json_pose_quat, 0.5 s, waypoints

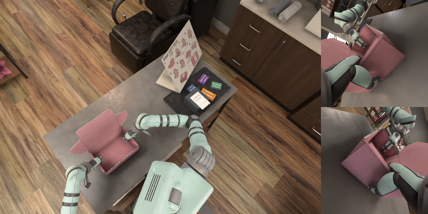R 467 -132 21, 18 0 -98, 24 97 4, 5, tips 13 32 103, 17 48 103, 4 50 103. L 484 99 25, 17 -5 -98, -2 100 -5, 4, tips 13 -33 102, 18 -48 104, 4 -50 104. Base. Camera 78 81 1252, 29 -36 -89, -73 -68 4
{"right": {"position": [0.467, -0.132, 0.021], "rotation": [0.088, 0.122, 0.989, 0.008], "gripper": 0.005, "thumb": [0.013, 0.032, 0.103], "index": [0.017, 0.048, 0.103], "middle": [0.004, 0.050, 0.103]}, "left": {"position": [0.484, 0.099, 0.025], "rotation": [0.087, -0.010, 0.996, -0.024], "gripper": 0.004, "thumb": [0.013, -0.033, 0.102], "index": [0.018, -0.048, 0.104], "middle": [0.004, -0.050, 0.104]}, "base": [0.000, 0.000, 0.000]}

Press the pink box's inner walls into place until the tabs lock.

{"right": {"position": [0.467, -0.130, 0.021], "rotation": [0.087, 0.121, 0.989, 0.015], "gripper": 0.000, "thumb": [0.018, 0.061, 0.088], "index": [0.017, 0.034, 0.097], "middle": [0.004, 0.041, 0.100]}, "left": {"position": [0.484, 0.096, 0.024], "rotation": [0.087, -0.011, 0.996, -0.025], "gripper": 0.000, "thumb": [0.019, -0.058, 0.088], "index": [0.017, -0.031, 0.095], "middle": [0.004, -0.042, 0.100]}, "base": [-0.004, -0.067, -0.031]}
